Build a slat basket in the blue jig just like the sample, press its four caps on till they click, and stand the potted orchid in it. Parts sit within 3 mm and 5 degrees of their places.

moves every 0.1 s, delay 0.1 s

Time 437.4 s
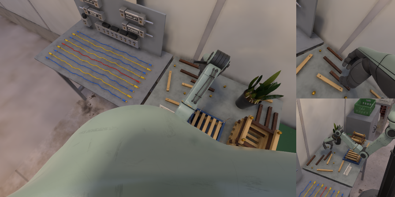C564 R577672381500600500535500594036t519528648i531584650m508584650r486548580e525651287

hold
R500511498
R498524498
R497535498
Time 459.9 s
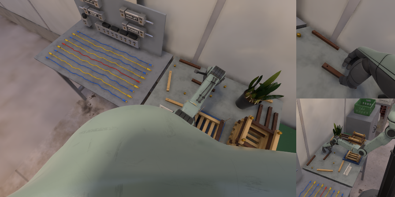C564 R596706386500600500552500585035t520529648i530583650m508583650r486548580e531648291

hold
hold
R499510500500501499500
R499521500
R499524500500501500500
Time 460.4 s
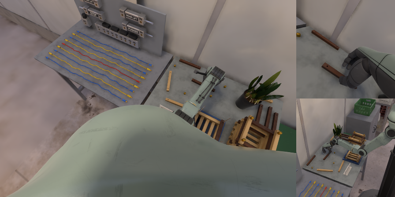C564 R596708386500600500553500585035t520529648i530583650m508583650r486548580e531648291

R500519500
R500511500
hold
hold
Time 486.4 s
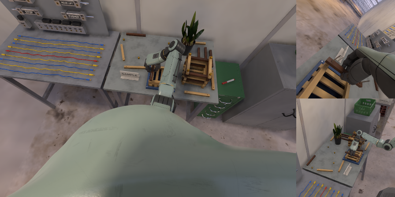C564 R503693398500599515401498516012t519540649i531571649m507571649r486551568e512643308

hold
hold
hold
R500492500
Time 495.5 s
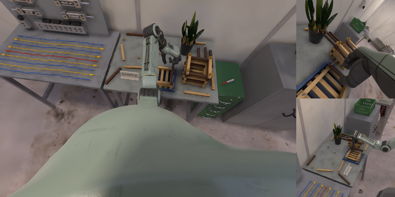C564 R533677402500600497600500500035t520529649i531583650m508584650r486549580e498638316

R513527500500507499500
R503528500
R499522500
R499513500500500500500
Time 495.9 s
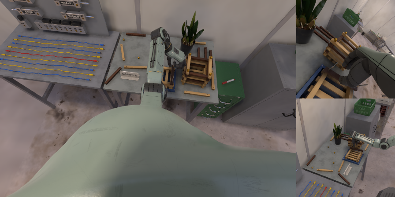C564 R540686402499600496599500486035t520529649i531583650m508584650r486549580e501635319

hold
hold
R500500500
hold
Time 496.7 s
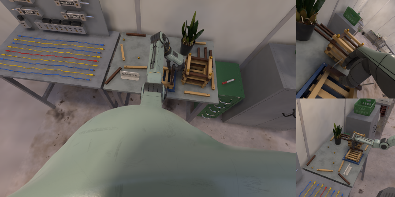C564 R540695402500600496599500486035t520529649i531583650m508584650r486549580e502634319

R499520500501500500500
R499511500
hold
hold
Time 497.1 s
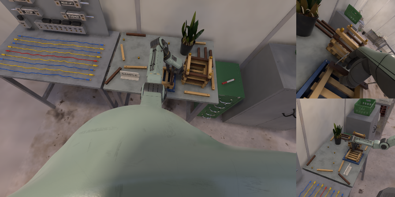C564 R540701402499600497599500486035t520529649i531583650m508584650r486549580e502635319

Rt500502500i500497500m500499501
Rt500505500i500493500m500496501
Rt500505500m500495500
R500500500t500505500i500493500m500494500
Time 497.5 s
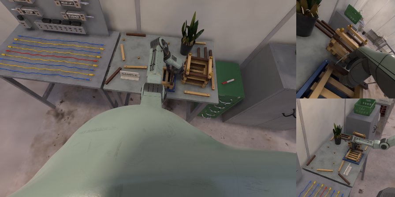C564 R540701402499600497599500486029t520532649i531579651m508581650r486549580e502635318

Rt500505500i500493500m500494500
Rt500504500i500493500m500494500
Rt500504500i500493500m500494500
Rt500505500i500498499m500494499
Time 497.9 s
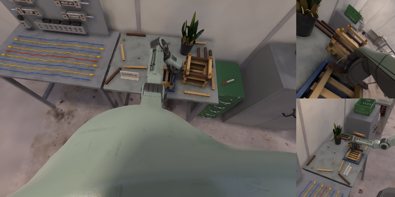C564 R540701402500600497599500486017t520537649i531572651m508574650r486549580e502635319

Rt499500500m500494500
Rt500505499i499494498m500497499
Rt501514496i498488497m499494497r500500497
Rt502525492i498485496m499490495r500500496
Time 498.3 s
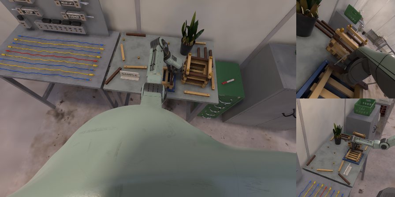C564 R540701402500600497599500486014t520537649i531570650m509571651r486549580e502635319

Rt503528490i497485495m499489494
Rt503528490i497484495m499488495r500500496
hold
Ri497484494r500500497
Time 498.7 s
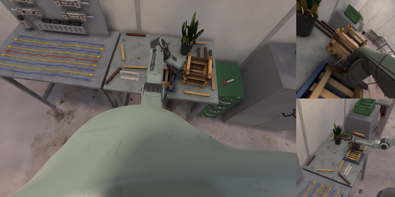C564 R540701402500600497599500486012t520538649i531569651m508570650r486549576e502635319

Rr500501497
hold
Rr500501497
hold
Rr500501497
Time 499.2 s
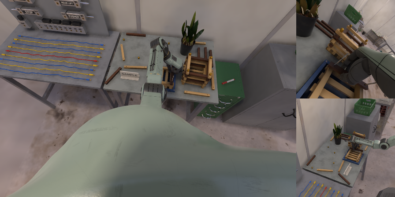C564 R540701402500600497599500486012t520538649i531569651m508569650r486550571e502635319

R500500500501500500500
R500500500502500500500
R500500499502500500500r500501499
R500500499502500500500
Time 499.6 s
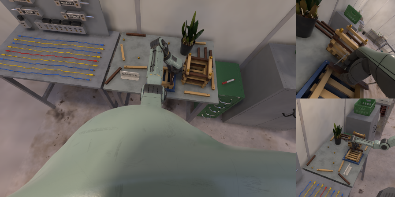C564 R540701402500600499599500486012t520538649i531569651m508569650r486551568e502636318

R500499499
R500498500502500500500
R500497500502500499500
R500497499502500499500
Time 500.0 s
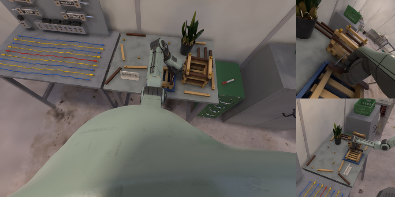C564 R540701402500600502599500486012t519538649i531569651m508569650r486551568e501637316

R499497499503500500500
R500498499503500500500
R500497500502500499500
R500497499502500499500
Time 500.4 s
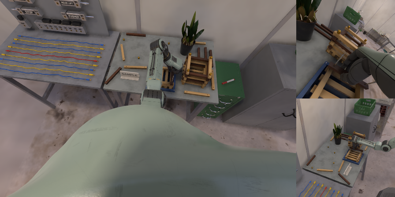C564 R540700402501600505599500486012t519538649i531569651m508569650r486551568e501640313

R499498499502500500500
hold
hold
hold
R500496500
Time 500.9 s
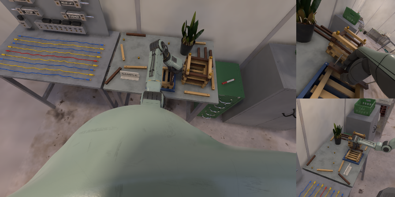C564 R540699402501600507599500486012t519538649i531569651m508570650r486551568e501641312

R500492500
R500491500
R500492500
hold
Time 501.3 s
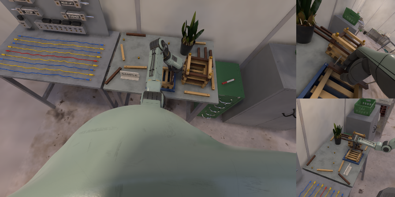C564 R540696402501600508599500486012t519538649i531569651m508570650r486551568e501641312

hold
hold
R500490500
R500482500
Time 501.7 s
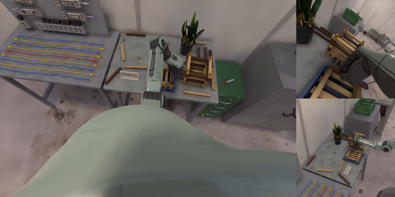C564 R540695402501600507599500486012t519538649i531569651m508570650r486551568e501641312

R500479500
R500479500
R500478501
R500479500
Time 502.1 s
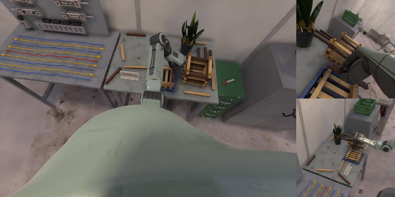C564 R540688402501600508599500486012t519538649i531569651m508570650r486551568e501641312

R500479500
R500480500
R500482500
R500485500
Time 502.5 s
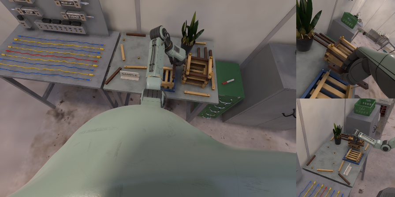C564 R540679402501600508599500486012t519538649i531569651m508570650r486551568e501639314

R500491500
R500497500
hold
hold
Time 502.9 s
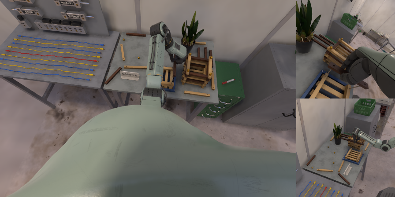C564 R540673402501600508599500486012t519538649i531569651m508570650r486551568e501638315

hold
R486499496500492500500
R470499493501484500500
R458499490501479499500
R451498488500475499500
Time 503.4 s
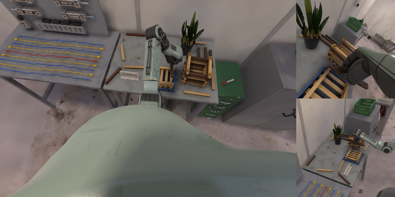C564 R532673400500600508600500502012t519538649i531569651m508570650r486551568e498643310

R448499487500473499500
R449499488500473500500
R450499488500473500500
R449499489500473500500
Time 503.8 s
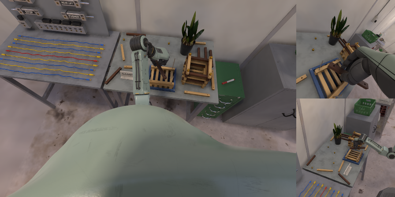C564 R512672395499600508593498537012t519538649i531569651m508570650r486551568e491652297

R449499488500474500500
R449499488500474500500
R449499488500473500500
R449499489500473501500
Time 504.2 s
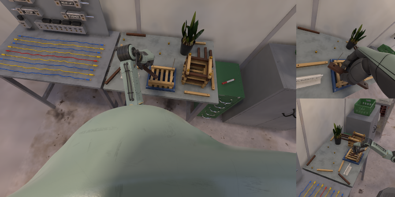C564 R489672389497600508571497571012t519538649i531569651m508570650r486551568e487657286

R450500489500474501500
R452503489499475500500
R460508492499479500500
R470513494500484501500
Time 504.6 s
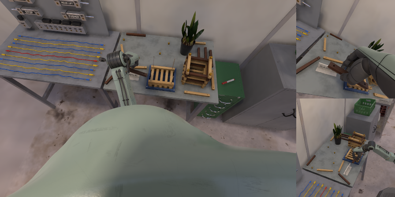C564 R465672383496600505534497594012t519538649i531569651m508570650r486551568e485659280

R480515496500489501500
R488515497500493501500
R492515499500496501500
R494517499500497501500
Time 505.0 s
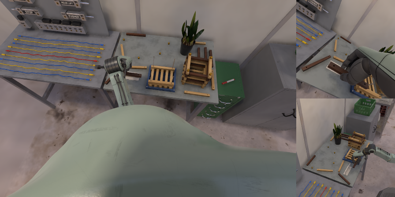C564 R457678381495600505520496598012t519538649i531569651m508570650r486551568e484660276

R496517499500498501500
R497517499500499500500
R499517500500499500500t505528490i497485495m499489494
R500518500
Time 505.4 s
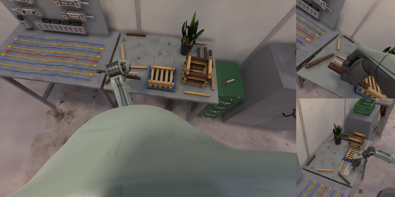C564 R455686381494600504516497599012t519538649i531569651m508570650r486551568e485661273

R500518500
R500518499
R500517500
R500517500
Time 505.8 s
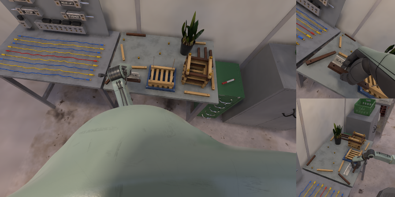C564 R455693381494600504516497599012t519538649i531569651m508570650r486551568e486662270

R500517500
R500518499
R500518500
R500518500
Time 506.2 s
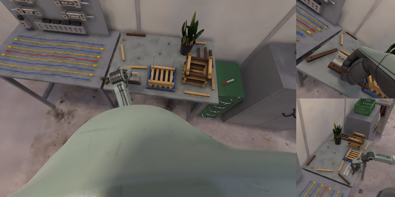C564 R455702381494600504516497599012t519538649i531569651m508570650r486551568e487662269

R500517500
R500517500
R500517500
R500517500
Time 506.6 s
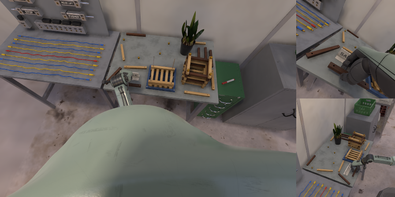C564 R455710381494600504516497599012t519538649i531569651m508570650r486551568e487663268

R500516500
R500513499
R501507499
R500503500
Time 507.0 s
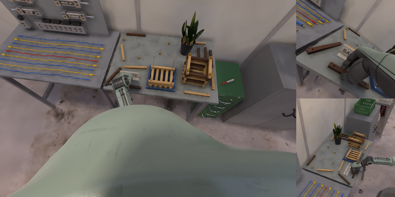C564 R455717381494600504516497599012t519538649i531569651m508570650r486551568e487663267

hold
R500500500
Rt503521493i498488495m500492496
Rt501507498i499496499m500497499
Rt500499500i500501500m500501500
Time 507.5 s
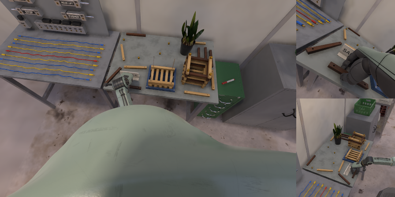C564 R455717381494600504516497599012t519538649i531569651m508570650r486551568e487663267

hold
Ri500501500m500501500
Rt500499500
Rt500497500i499503500m500503500
Rt500494500i499508499m500507500r500499503
